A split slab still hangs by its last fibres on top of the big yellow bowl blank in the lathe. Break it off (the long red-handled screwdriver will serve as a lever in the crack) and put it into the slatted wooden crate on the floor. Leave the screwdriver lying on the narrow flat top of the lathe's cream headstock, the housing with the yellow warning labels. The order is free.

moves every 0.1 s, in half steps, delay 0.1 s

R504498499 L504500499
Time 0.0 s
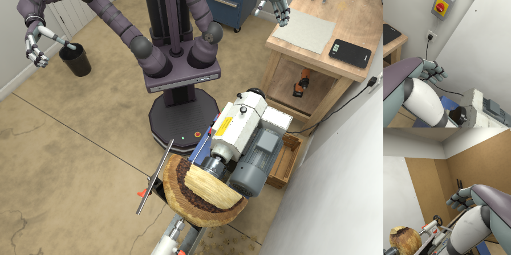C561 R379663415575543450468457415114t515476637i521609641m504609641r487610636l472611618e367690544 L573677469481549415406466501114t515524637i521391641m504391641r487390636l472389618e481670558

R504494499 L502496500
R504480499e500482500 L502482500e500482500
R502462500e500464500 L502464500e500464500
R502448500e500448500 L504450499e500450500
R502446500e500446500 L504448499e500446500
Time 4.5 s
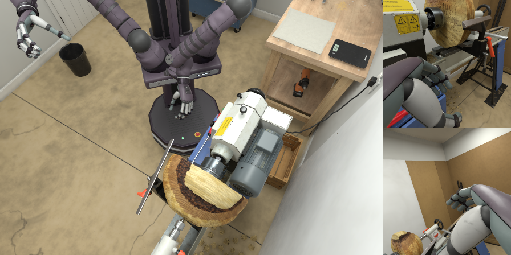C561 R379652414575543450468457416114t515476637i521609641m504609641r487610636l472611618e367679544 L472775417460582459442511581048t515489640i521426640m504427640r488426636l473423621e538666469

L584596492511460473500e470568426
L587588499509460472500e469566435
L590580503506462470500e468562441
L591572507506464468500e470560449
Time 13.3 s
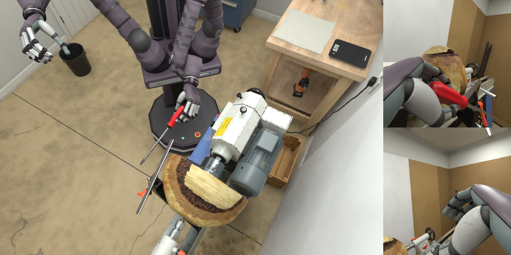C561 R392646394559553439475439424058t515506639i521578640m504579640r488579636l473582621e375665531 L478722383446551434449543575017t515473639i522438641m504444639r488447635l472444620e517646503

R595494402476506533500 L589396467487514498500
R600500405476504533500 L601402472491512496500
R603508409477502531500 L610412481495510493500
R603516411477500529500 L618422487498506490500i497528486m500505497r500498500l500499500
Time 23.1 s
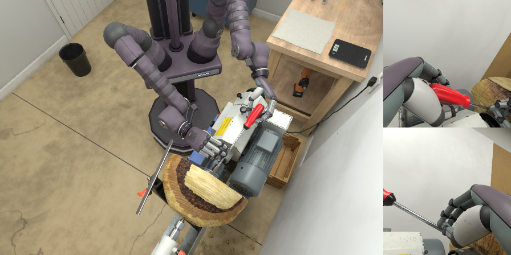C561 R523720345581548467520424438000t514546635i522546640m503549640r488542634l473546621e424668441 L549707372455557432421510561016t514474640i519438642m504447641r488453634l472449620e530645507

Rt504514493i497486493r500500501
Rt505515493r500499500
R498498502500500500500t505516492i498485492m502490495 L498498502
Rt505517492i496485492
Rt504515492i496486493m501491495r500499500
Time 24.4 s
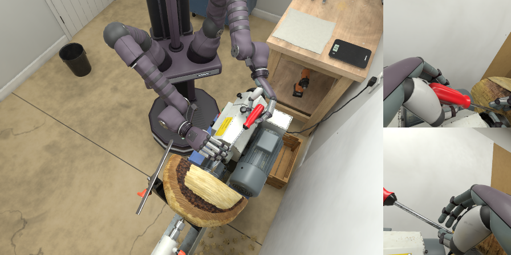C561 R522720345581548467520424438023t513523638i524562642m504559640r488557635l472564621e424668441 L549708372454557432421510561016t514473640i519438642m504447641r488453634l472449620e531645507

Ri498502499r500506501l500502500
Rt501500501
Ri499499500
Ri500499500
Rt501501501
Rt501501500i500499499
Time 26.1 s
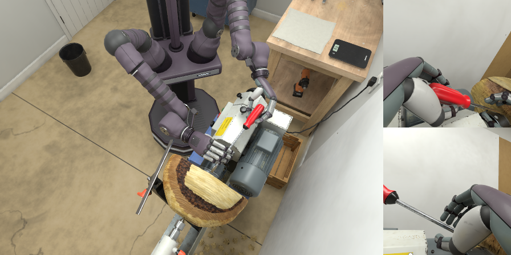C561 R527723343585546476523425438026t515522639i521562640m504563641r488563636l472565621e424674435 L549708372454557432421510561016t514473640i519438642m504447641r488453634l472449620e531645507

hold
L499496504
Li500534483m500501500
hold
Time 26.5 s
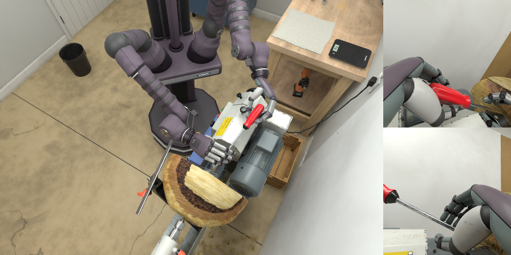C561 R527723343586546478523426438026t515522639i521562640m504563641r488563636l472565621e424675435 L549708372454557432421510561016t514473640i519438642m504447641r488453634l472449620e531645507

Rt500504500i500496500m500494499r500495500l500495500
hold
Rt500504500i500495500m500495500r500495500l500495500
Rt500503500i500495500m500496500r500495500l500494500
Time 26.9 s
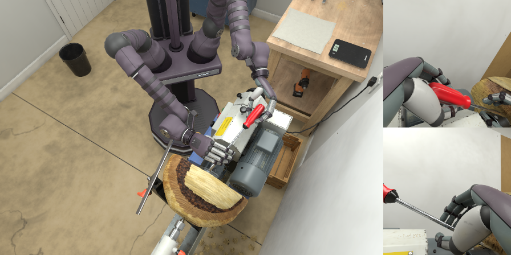C561 R527723343586546478523426438018t515525639i521559640m504557640r488558636l472561621e424675435 L549708372454557432421510561016t512473640i521438642m503446641r488453634l472449620e531645507

Rt500503500i500495500m500496500r500495500
Rt500503500i500495500m500495500r500495500l500496500
Rt500504500i500496500l500498500 Lt509464486m500502499
Rt500504500
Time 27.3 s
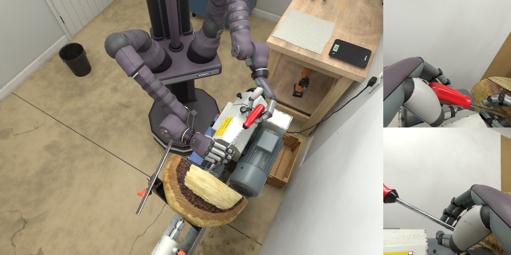C561 R527723343586546478523426438009t515529639i521552641m504552640r488552636l472555621e424675435 L549708372454557432421510561016t512473640i521438642m503446641r488453634l472449620e531645507

Rt500501500i500499500
Rt500506498i500496498m500498499
Rt500501500i500499500m500499500
Rt500507499i500497499m500498500
Rt501511497i499495498m500497499
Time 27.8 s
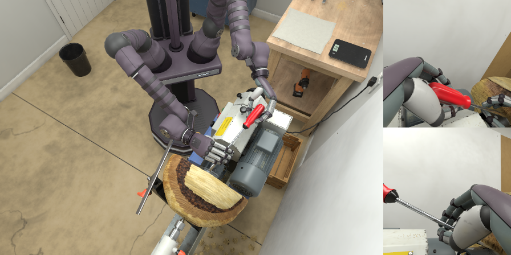C561 R527723343586546478523426438000t515534639i521549640m504550640r488551636l472554621e424675435 L549708372454557432421510561016t513473640i521438642m503446641r488453634l472449620e531645507

Rt500499501i500502501m500501500
hold
hold
R498488502497502507500
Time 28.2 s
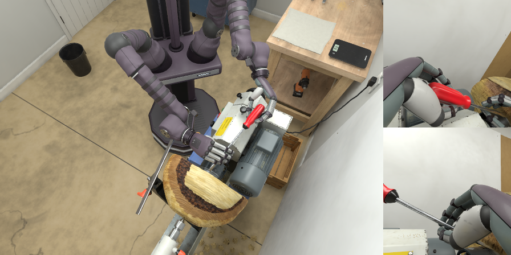C561 R527723343586546478523426438001t515534640i521550641m504551640r488551636l472554621e424675435 L549708372454557432421510561016t513473640i521438642m503446641r488453634l472449620e531645507

R494478501492506514500t500499500 Lt510464485
R493470503490508520500
R490470502490510522500
R491470504490510522500
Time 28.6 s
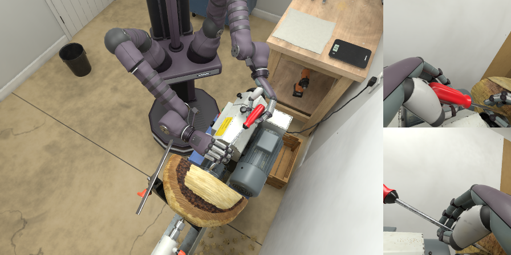C561 R526720343580553472528425440003t515533640i521551641m504551640r488551636l472554621e424670439 L549707372454557432421510561016t515473640i521438642m503447641r488453634l472449620e531645507

R488472502490510522500
R488474502490510522500
R488476502490510520500
R488478502492510520500
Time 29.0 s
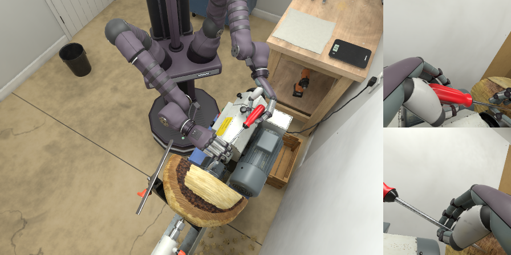C561 R524716342571561464534426443003t515533640i521551641m504551640r488551636l472554621e426665445 L549707372454557432421510561016t516473640i521438642m503447641r488453634l472449620e531645507

R488478502491508518500 Lt506464486i498535482
R488478502491508518500
R486480503491508518500t500501500
R486480501492510520500
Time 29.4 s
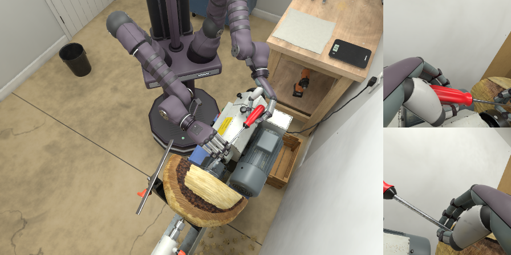C561 R521713342562566458540427444004t515532640i521551641m504551640r488552636l472554621e428661449 L549707372454557432421510561016t516473640i520438642m503447641r488453634l472449620e531645507

R486478501492510520500
R488480502491508518500 Lt504464486i499535482
R488482502493506516500
R492486502494504511500t499503499
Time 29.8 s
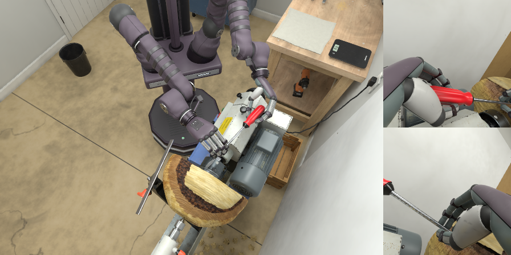C561 R519710342552570451545429446005t515531640i521551641m504551640r488552636l472554621e431658454 L549707372454557432421510561016t516473640i521438642m503447641r488453634l472449620e531645508

hold
R498496502498502502500
Rt499504499i500499499
hold
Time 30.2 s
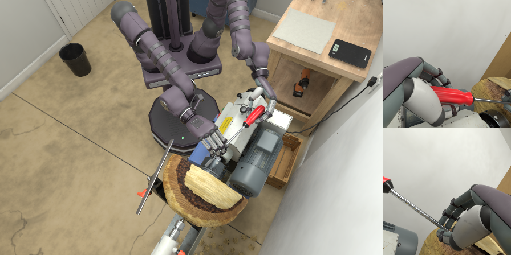C561 R518710341550571450546429446005t515532640i521551641m504551640r488552636l472554621e432657455 L549707372454557432421510561016t516473640i521438642m503447641r488453634l472449620e531645507

hold
R497494505498502502500
R495490507496504503500t500504499m500499500
R494486509495504505500
R493486507495504505500
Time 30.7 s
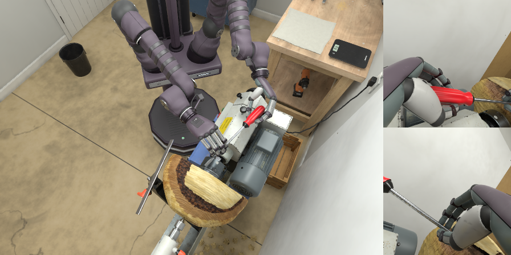C561 R518709342548571448546429446004t515532640i521551641m504552641r488552636l472554621e433656457 L549707372454557432421510561016t516473640i521438642m503446641r488453634l472449620e531645508

Rt500505499m500498500
R497494505
hold
Rm501498499
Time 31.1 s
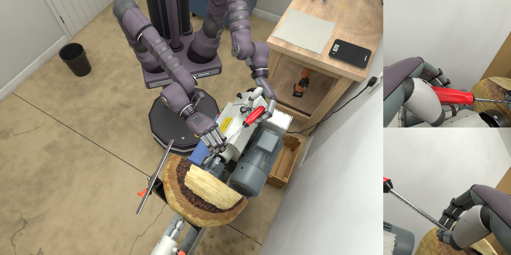C561 R517708342546571446547429447004t515533640i521552641m504551641r488552636l472554621e434655458 L549707372454557432421510561016t515473640i521438642m503446641r488453634l472449620e531645508

Ri500498499
Rt499505498m500498498
R496498501 L498498500
R493498497 L493498497
R491498494i500498500 L491498496
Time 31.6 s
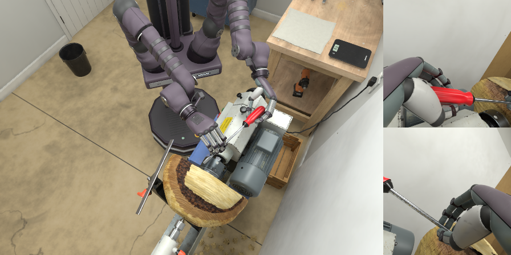C561 R517708342546571446547429447004t515533639i521551640m504551640r488552636l472554621e434655458 L549707372454557432421510561016t515473640i521438642m503446641r488453634l472449620e531645507

R488498492 L489498494
R488498492 L488498492t504465486
R488496492 L488498492
R488496492t499505499i500498499 L489498494
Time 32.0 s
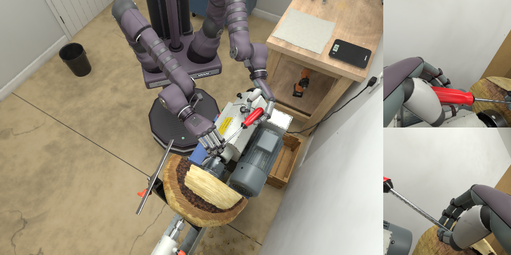C561 R515708340546571446547429447003t515533639i521551641m504551640r488552636l472554621e433656457 L547708370454557432421510561016t515473640i521438642m503446641r488453634l472449620e529646506

R489498494 L489498494
R489498494i499498499 L489498494
R488498492 L488498492
R488498492 L488498492
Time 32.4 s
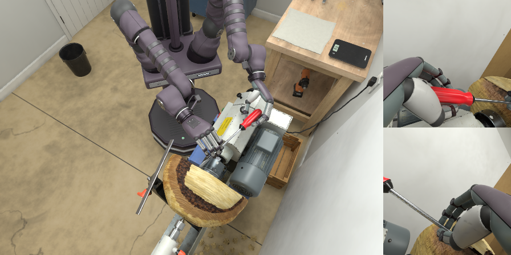C561 R513708339546571446547429447003t515533640i521551641m504551640r488552636l472554621e431656456 L545708368454557432421510561016t515473640i521438642m503446641r488453634l472449620e527646504

R491498496 L488498492
L489498494
L489498494
L486498492
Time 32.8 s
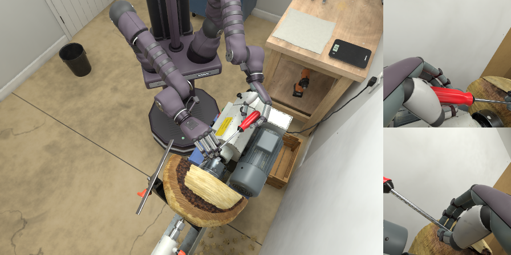C561 R512708338546571446547429447003t514533640i521551641m504551640r488552636l472554621e431657455 L544708367454557432421510561016t514473640i521438642m503446641r488453634l472449620e526646502

Rt501506499 L486498492
Rm500498499 L486498492
Rt502506498i500498499 L488500492m501504498
Rt503506498 L486500490
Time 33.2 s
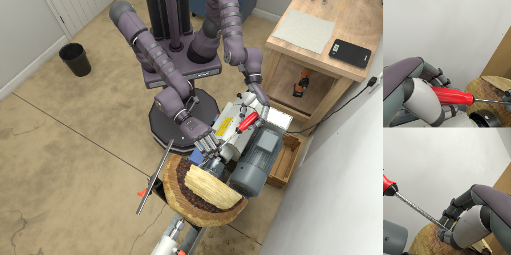C561 R512708338546571446547429447003t513533640i521550640m504551640r488552636l472554621e431657455 L542708365454557432421510561016t514473639i521438642m503446641r488453634l472449620e524646501

L488500492
Rt503506499m501498500 L486498492
Rm501499500 L486498492
Ri501499500 L486500490
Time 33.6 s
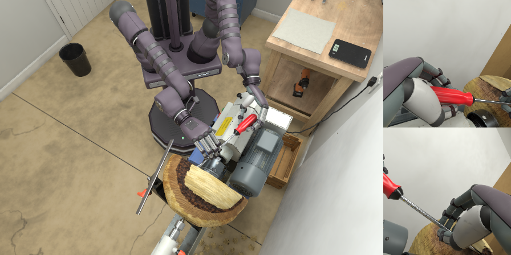C561 R512708338546571446547429447002t515533640i521550640m505550640r488552636l472554621e431657455 L540708363454557432421510561016t514473639i521438642m504446641r488453634l472449620e522647499

Rt502506498i501500500 L486500490
L488500492
Rm499501500 L489498494t507465486
Ri499501500
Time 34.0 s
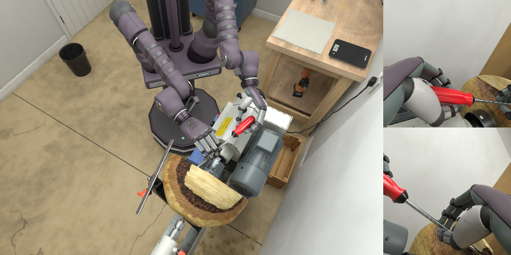C561 R512708338546571446547429447002t515533640i522550640m505550640r488552636l472554621e431657455 L538708362454557432421510561016t513473639i521438642m504446641r488453634l472449620e520647498

Rt503506498
hold
hold
R499496504493502495500 Lt507468489i498526489
R497498505486502489500 L494500501t503485496i499515494m500502499
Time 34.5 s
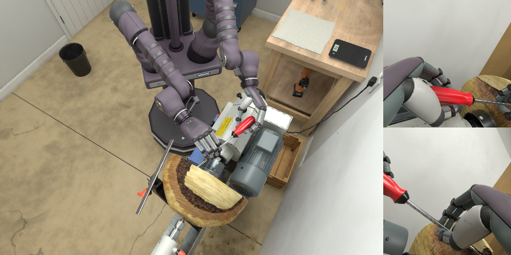C561 R513708338546570446546429447003t516533639i521551640m504551640r488552636l472554621e431657456 L538708361454557432421510561016t514473639i522438642m504446642r488453634l472449620e520647498

R495500507478500482500t501507498 Lt500501500i499500500m500499500
R495502505476500480500 L494500501t500503500i499498500m500498500r500497500l500497500
R495502505475500478500 Lt500504500i499496500m500496500r500495500l500495500
R497500505475502478500 Lt501512499i500489499m500486499r500482501l500482500
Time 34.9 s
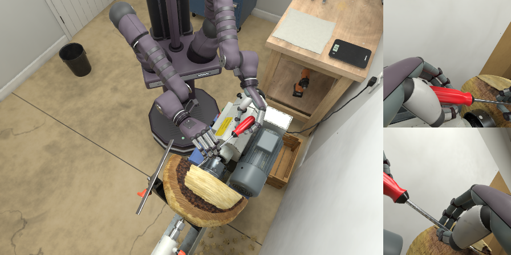C561 R512708338553557437538418458003t516533639i521551640m504551640r488552636l472554621e431658454 L538708361454557432421510561022t513476640i521434642m504443642r488451634l472446620e520647497

R497502505475502478500 Lt501517500i500482498m500484499r500476502l500476500
R497502507476500480500t499507499 Lt501513500i500490499m500486499
R497502505478500482500 Lt501505501i500501500r500490500
R497500505483500485500 Lt501500500i500506500r500496500l500498500
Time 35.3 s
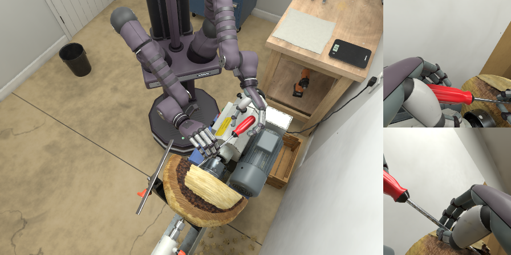C561 R512708338559540430527409470002t516533640i521551640m504551640r488552636l472554621e432661450 L538708361454557432421510561053t515491640i521422641m504426640r488427636l472423620e520647498

R498498502490500490500t499506498
R500498502495500495500
Rt499506498
R498496502t499506498
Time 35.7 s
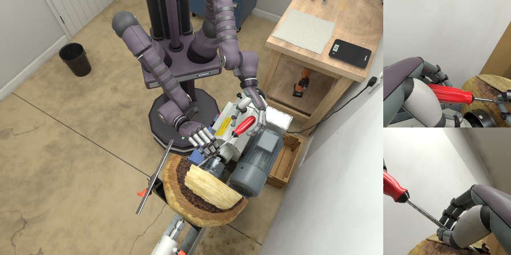C561 R512708338560534428523406474003t516533640i521551640m504551640r488552636l472554621e433662448 L538708361454557432421510561050t515491639i521425641m504425640r488425636l472422620e520647498

hold
R498496502t499506498
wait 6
Rt498506498 L502472508
L505448513502500498500
Rt498505499 L505438513506500487500
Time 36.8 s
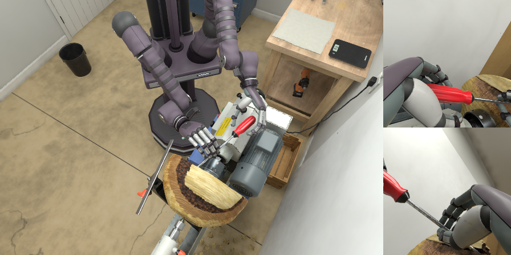C561 R512708338560534428523406474003t515533639i521551640m504551640r488552636l472554621e433662448 L538706362454557432421510561050t515491639i521425641m504425640r488425636l472422620e519647499

L502448510512502475500
L497468505516502466500
L494484501518504464500
Rt500506498 L492494500519504462500
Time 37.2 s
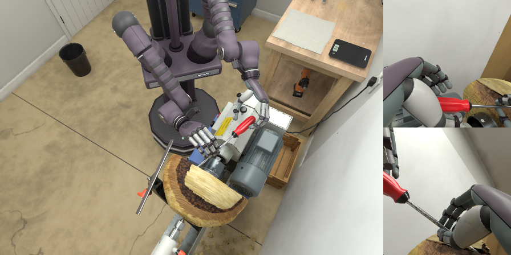C561 R512708338560534428523406474003t514533640i521551640m504551640r488552636l472554621e433662448 L539699363463568437424516563050t515491639i521425641m504425640r488425636l472422620e508648499

L492496500519504460500
L491498498518504458500
L491500498519504460500
L491500498519504462500
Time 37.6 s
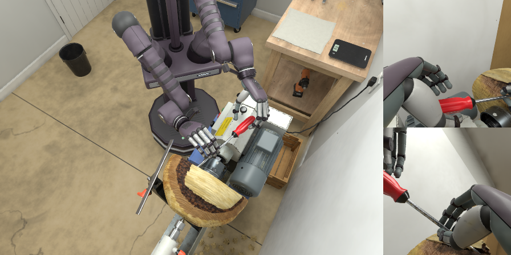C561 R512708338560534428523406474003t515533639i521551640m504551640r488552636l472554621e433662448 L539699363479582446431527567050t515491639i521425641m504425640r488425636l472422620e497652495

L492500500518502466500
L492500500515502471500
L494500501510502478500
L498498502506502487500
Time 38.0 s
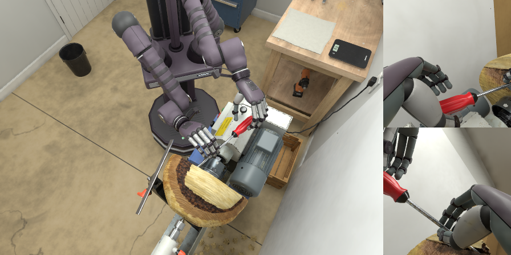C561 R512708338560534428523406474003t515533639i521551640m504551640r488552636l472554621e433662448 L538700363496589455438533571050t515491639i521425641m504425640r488425636l472422620e490656492

hold
hold
hold
Rt500506499 Li500499500
Lt518490501i501486501m500495502r500499500
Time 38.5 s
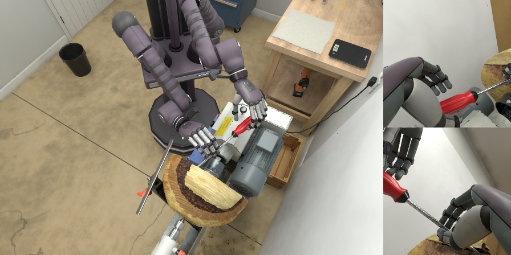C561 R512708338560534428523406474003t515533640i521551640m504551640r488552636l472554621e433662448 L538700363499590457440534572050t515491639i521425641m504425640r488425636l472422620e489656492

Lt547467494i502460498m500472506r499487502l499495500
Lt560440476i504441487m500439499r497461503l497482500
Lt541423456i505436470m501420477r496436491l491458489
Lt498422448m501446477r496439479l489454481
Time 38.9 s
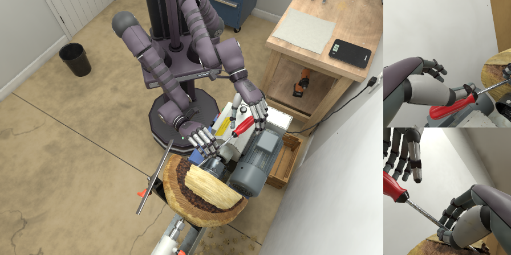C561 R512708338560534428523406474003t515533640i521551640m504551640r488552636l472554621e433662448 L538700363499590457440534572055t581431616i525361628m504361639r485382638l468399619e489656492

Lt480451466m501475483r497459475l492471483
Lt486484490i500495495m500490491r499487490l496487489
Lt496498501i499508507m500498498r500500499l498494494
Lt503503503i497537518m500522513r501513509l499500500
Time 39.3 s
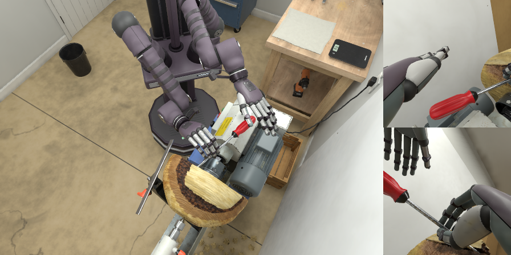C561 R512708338560534428523406474003t515533640i521551640m504551640r488552636l472554621e433662448 L538700363499590457440534572031t566385584i527344614m504333620r482346618l460367600e489656492

Lt504504504i496563513m500556518r503541515l503521512
Rt499505498 Li497557499m500567506r504560506l507547512
Lt504504502i499536489m500552492r504556493l508553500
Lt501502501m500526491r502531491l505536493
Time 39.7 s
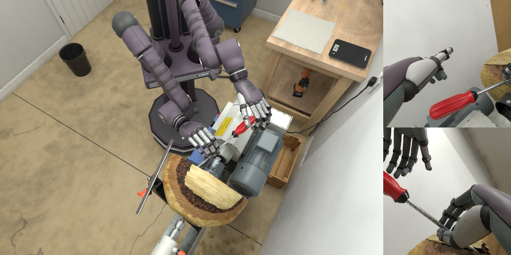C561 R512708338560534428523406474003t515533640i521551640m504551640r488552636l472554621e433662448 L538700363499590457440534572000t570389588i523415622m504406632r487409627l466414611e489656492

Lt501502501m500510495l502515495
Lr500505498l501507496
L498500502502500498500
L499512496505496493500
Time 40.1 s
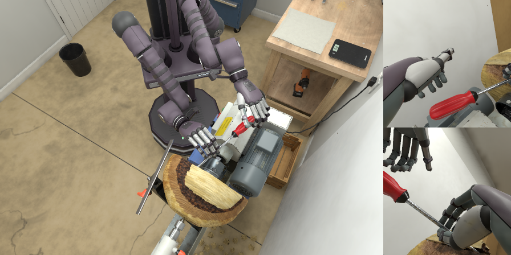C561 R512708338560534428523406474003t515533640i521551640m504551640r488552636l472554621e433662448 L538700363499590457440534572000t571391589i523420619m504416627r487422621l469432603e489656492

L498528488510494488500
Rt500506498 L499544482515492483500
L500556478515492483500
L502560479511494486500
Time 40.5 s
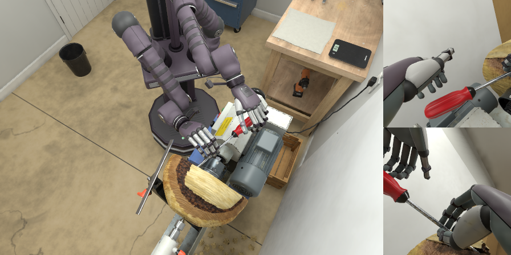C561 R512708338560534428523406474003t515533639i521551640m504551640r488552636l472554621e433662448 L538707360508593464440534572000t571391589i523420619m504416627r487423621l469432603e483662485

L505560483
L504552487
L501546494
L496538501
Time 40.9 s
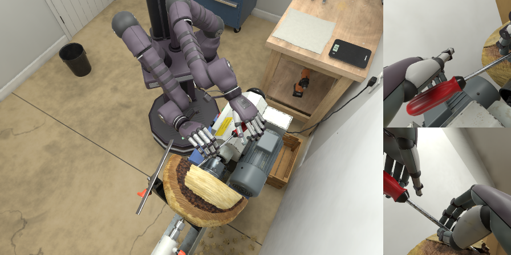C561 R512708338560534428523406474003t515533639i521551640m504551640r488552636l472554621e433662448 L539717357512593466440534573000t571391589i523420619m504416627r487423621l469432603e480667480

Rt499506499 L493530507
L493518507
hold
hold
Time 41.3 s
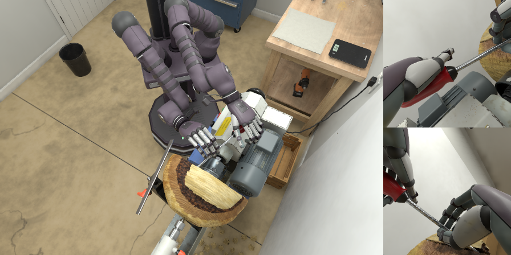C561 R512708338560534428523406474003t515533640i521551640m504551640r488552636l472554621e433662448 L538721358512593466440534572000t571391589i523420619m504416627r487423621l469432603e478669480

hold
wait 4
Li499516491m500518490r501516490l502513491
hold
Li499515490m500516489r501515489l501512491
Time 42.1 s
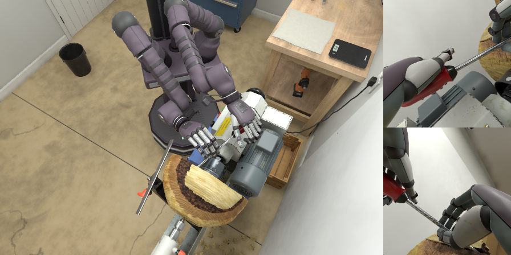C561 R512708338560534428523406474003t515533640i521551640m504551640r488552636l472554621e433662448 L538721358512593466440534572000t571391589i522433612m504431619r488436613l471443595e478669480

Li500512488m501513487r500512487l501510489
Rt499506498 Li500511488m501512487r500511487l501508489
Li500509487m500510486r500509486l501506489
Li500507487m500507486r500507486l500498503
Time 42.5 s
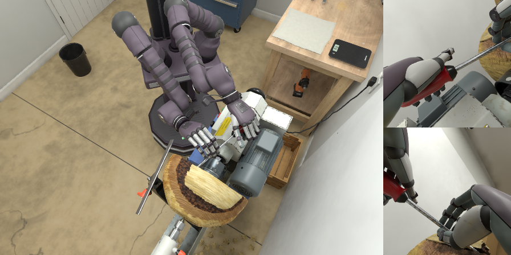C561 R512708338560534428523406474003t515533640i521551640m504551640r488552636l472554621e432662448 L538721358512593466440534572000t572391589i522447597m505447602r489450596l472454583e478669480

Li500500501m500507485r500507486
Li500498502m500508485r500507486
Li500500499l500501499
Li500501498m500500499r500500499l500501498
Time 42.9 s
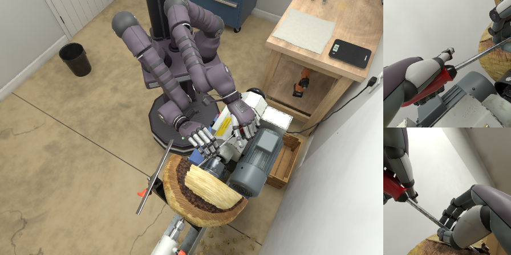C561 R512708338560534428523406474002t515534639i521551640m504551640r488552636l472554621e432662448 L538721358512593466440534572000t572391588i522448596m505456586r489459581l472451588e478668480

Li500501498m500500499r500500499l500501498
Li500502497m500500498l500502498
Rt500504498 Li500502496l500502497
Li500502496m500501497r500500497
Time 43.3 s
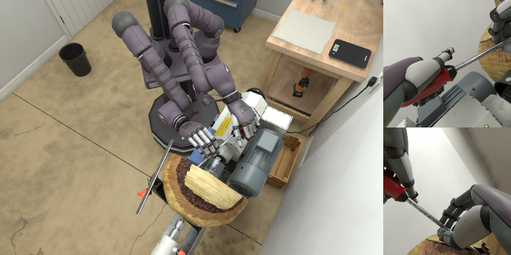C561 R512708338560534428523406474002t515534639i521551640m504551640r488552636l472554621e433662448 L538721358512593466440534572000t572391588i522450594m505457587r489459581l472453584e478668480

Rt500504499 Li500502496m500501497r500500497l500502497
Li500502496m500501496r500501497
Li500502496m500501496r500501497
Li500502496m500501496r500501497l500501498
